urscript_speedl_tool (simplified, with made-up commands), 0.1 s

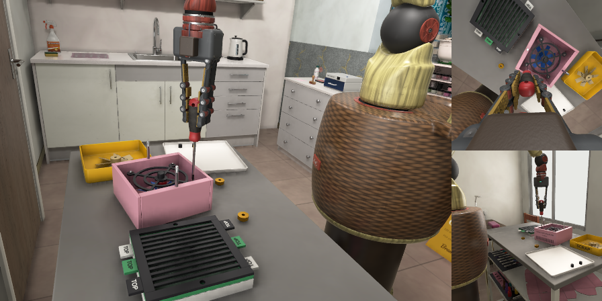R -53 195 685, 0 100 0, -91 0 40, 29. Camera 434, 3 37 93, 100 -7 0

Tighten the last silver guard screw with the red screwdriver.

speedl(in_tool([-0.002, 0.002, -0.004, 0.04, -0.02, -2.25]), a=5)
rq_move(215)
